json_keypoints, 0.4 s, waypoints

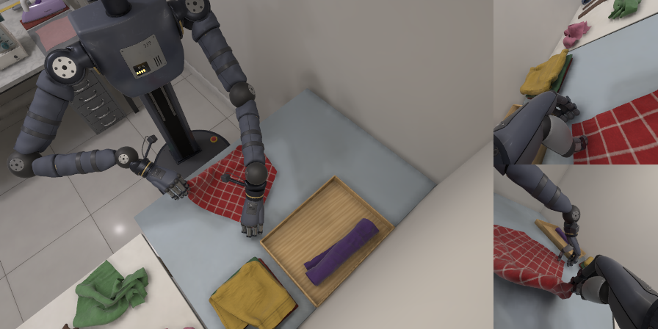R 480 -113 908, 36 22 -91, 77 48 42, 0, tips 13 51 123, 23 53 126, 1 52 127, -13 47 122, -27 49 109. L 686 18 815, 1 -1 -100, -72 70 -2, 40, tips 15 -19 124, 21 -74 125, 4 -75 125, -12 -75 122, -28 -77 109. Base. Camera 987 -93 1835, -44 20 -88, 54 84 -8
{"right": {"points": [437.2, -139.7, 1016.2, 472.8, -117.8, 903.3, 488.2, -108.2, 911.7], "thumb": [13.1, 51.0, 123.1], "index": [22.7, 52.7, 126.4], "middle": [0.9, 51.5, 127.1], "ring": [-12.8, 47.4, 121.6], "little": [-27.2, 48.9, 108.7]}, "left": {"points": [684.8, 20.0, 935.5, 664.3, 39.3, 815.0, 707.5, -2.7, 816.0], "thumb": [15.0, -19.3, 124.4], "index": [20.7, -74.3, 125.4], "middle": [4.1, -74.6, 125.2], "ring": [-12.1, -74.9, 121.7], "little": [-27.8, -76.6, 109.2]}, "base": [0.0, 0.0, 0.000]}

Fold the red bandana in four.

{"right": {"points": [436.9, -139.5, 1016.6, 472.5, -117.7, 903.6, 487.9, -108.1, 912.1], "thumb": [19.7, 83.2, 103.7], "index": [18.2, 27.7, 114.2], "middle": [5.3, 37.7, 119.5], "little": [-27.1, 48.9, 108.7]}, "left": {"points": [683.8, 19.3, 932.5, 664.2, 38.0, 812.0, 705.7, -3.0, 813.0], "thumb": [15.3, -21.8, 124.3], "index": [20.8, -71.9, 125.4], "middle": [4.1, -72.2, 125.2], "ring": [-12.1, -72.5, 121.7], "little": [-27.7, -74.1, 109.2]}}
